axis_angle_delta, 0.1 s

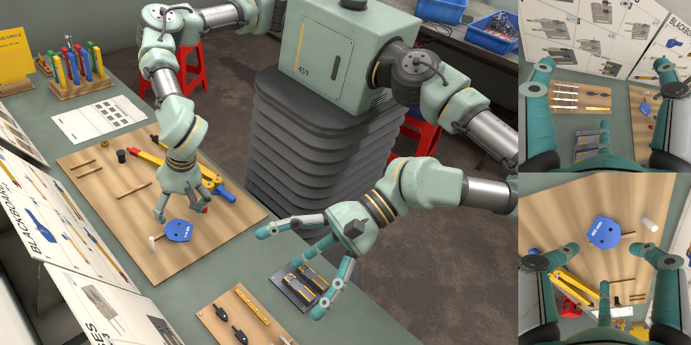R 518 -4 891, 0 -16 -99, 73 -67 11, 81, tips 0 -49 147, 42 24 147, -41 24 147. L 518 341 1039, 78 -25 -57, 32 -63 71, 142, tips 0 82 147, 71 -41 147, -71 -41 147. Base. Camera 855 556 1586, -54 -51 -67, -74 66 10

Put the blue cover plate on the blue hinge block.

right position: 0.8 1.0 -1.0; rotation: -0.06 -0.28 -0.96 5.0; gripper: 7.8; thumb: 0.0 0.2 0.0; index: -0.3 -0.2 0.0; middle: 0.3 -0.2 0.0
left position: 0.0 0.0 0.0; rotation: 0.48 -0.82 -0.32 0.1
base: 0.0 0.0 0.0
